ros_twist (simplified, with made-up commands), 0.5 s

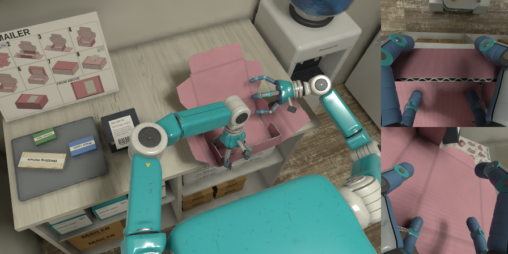R 500 -239 971, 29 93 -24, 81 -11 57, 93, tips 0 -53 123, 53 0 123, 0 53 123, -52 0 123. L 367 -99 881, -15 -1 -99, -73 67 11, 93, tips 0 53 123, 53 0 123, 0 -53 123, -52 0 123. Base. Camera -70 240 1901, 48 -20 -85, -35 -94 2

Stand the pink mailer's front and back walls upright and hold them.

right_twist: {linear: {x: -0.074, y: -0.008, z: 0.017}, angular: {x: 0.12, y: 0.10, z: 0.31}}
right_gripper: {position: 0.093}
right_thumb: {thumb_x: 0.000, thumb_y: 0.000, thumb_z: 0.000}
right_index: {index_x: 0.000, index_y: 0.000, index_z: 0.000}
right_middle: {middle_x: 0.000, middle_y: 0.000, middle_z: 0.000}
right_ring: {ring_x: 0.000, ring_y: 0.000, ring_z: 0.000}
left_twist: {linear: {x: 0.000, y: 0.000, z: 0.000}, angular: {x: 0.00, y: 0.00, z: 0.00}}
left_gripper: {position: 0.094}
left_thumb: {thumb_x: 0.000, thumb_y: 0.000, thumb_z: 0.002}
left_index: {index_x: 0.000, index_y: 0.000, index_z: 0.000}
left_middle: {middle_x: 0.000, middle_y: 0.002, middle_z: 0.003}
left_ring: {ring_x: -0.002, ring_y: 0.000, ring_z: 0.001}
cmd_vel: {linear: {x: 0.000, y: 0.000}, angular: {z: 0.000}}
